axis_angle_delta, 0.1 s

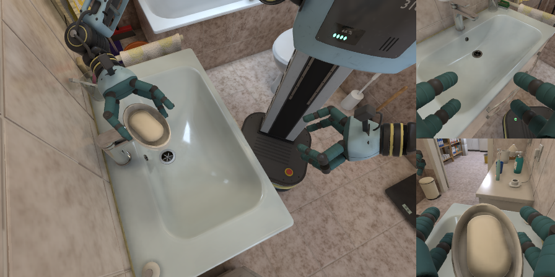R 475 -403 256, 49 82 -31, 86 -52 -1, 94, tips 19 -62 131, 19 49 132, -19 46 132, -19 -46 131. L 377 -65 233, -2 -83 -56, -100 2 0, 59, tips 19 38 120, 19 -38 120, -19 -38 120, -19 38 120. Camera 651 -191 651, -42 -15 -89, -35 94 1

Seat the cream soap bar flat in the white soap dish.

right position: -0.2 -4.3 0.6; rotation: -0.03 -0.06 -1.00 6.0; gripper: 9.4; thumb: 0.0 0.1 0.0; index: 0.0 0.0 0.0; middle: 0.0 -1.1 0.0; ring: 0.0 1.1 0.0
left position: 0.0 0.0 0.0; rotation: 0.63 0.37 -0.69 0.1; gripper: 6.0; thumb: 0.0 0.0 0.0; index: 0.0 0.0 0.0; middle: 0.0 0.0 0.0; ring: 0.0 0.0 0.1
